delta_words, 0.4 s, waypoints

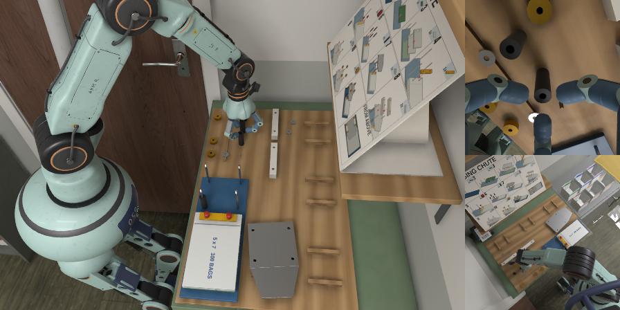R -28 868 833, 0 100 0, 41 0 -91, 30, tips 0 -23 132, 20 11 132, -20 12 133. Base. Camera 932, -5 76 65, 100 6 0

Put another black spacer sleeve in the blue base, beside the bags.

R down 26 near 1 tipaway 0 open 1t500499501i500500501m500500500 B500500500
